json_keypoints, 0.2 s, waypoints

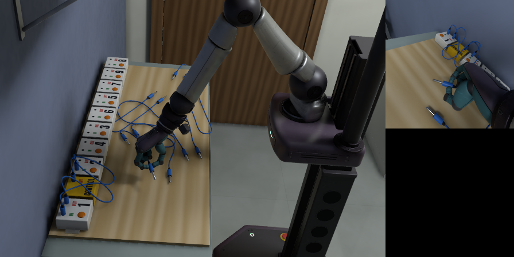R 528 146 72, -7 18 -98, 93 37 0, 2, tips 18 34 106, 18 57 107, 7 45 62, -10 42 56, -22 41 51. Base. Camera 439 1262 1111, -2 -79 -61, -100 -3 7
{"arm": {"points": [535.9, 125.3, 189.4, 517.4, 142.4, 71.5, 538.0, 150.6, 71.6], "thumb": [17.9, 34.0, 105.9], "index": [18.5, 57.3, 107.5], "middle": [6.5, 45.1, 62.4], "ring": [-9.9, 42.0, 56.4], "little": [-21.6, 41.5, 51.3]}, "base": [0.0, 0.0, 0.000]}

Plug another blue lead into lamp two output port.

{"arm": {"points": [535.3, 170.2, 207.0, 527.5, 163.7, 87.0, 543.8, 175.4, 87.0], "thumb": [18.0, 38.5, 103.3], "index": [19.8, 50.6, 104.0], "middle": [6.6, 44.3, 62.9], "ring": [-10.4, 41.5, 56.9], "little": [-21.0, 40.6, 51.9]}, "base": [-0.2, -0.1, 0.000]}
